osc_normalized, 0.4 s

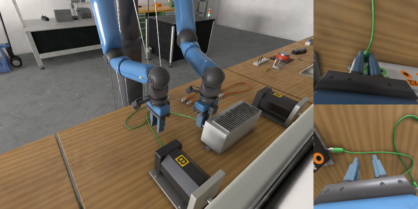R 460 -195 63, 0 0 -100, -100 4 0, 36. L 548 -18 54, -2 0 -100, 0 100 0, 16. Base. Camera 866 -513 546, -64 49 -59, 59 80 2

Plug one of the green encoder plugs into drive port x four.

[0.000, 0.000, 0.000, 0.000, 0.000, 0.000, 0.22, 0.113, 0.001, 0.005, 0.002, -0.015, -0.002, 0.99, -0.002, -0.001, 0.000]
